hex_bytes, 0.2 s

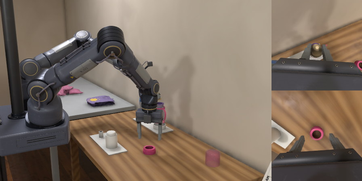R 51 523 1325, 0 100 3, 97 0 -24, 78. L 105 409 1601, 69 72 -3, -5 0 -100, 33. Base. Camera 595, 0 23 97, 100 2 0

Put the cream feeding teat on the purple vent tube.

7A580B87E8077C57D64B083C81C88F800800800BA9800800800
